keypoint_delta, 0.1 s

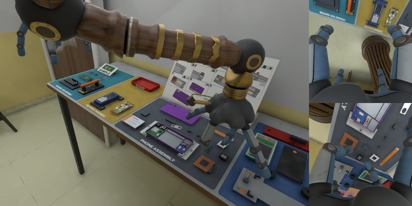R 220 411 426, 0 100 0, 83 0 56, 57, tips 0 -44 179, 146 0 157, 0 32 179, -146 0 158. L -353 200 675, 0 100 0, 93 0 36, 195, tips 0 110 179, 110 0 179, 0 -110 179, -110 0 179. Camera 469, 2 53 85, 100 -3 0

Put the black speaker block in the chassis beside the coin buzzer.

R509499496521500510478500489t500513500i500500500m500487500r500500500 L500500500
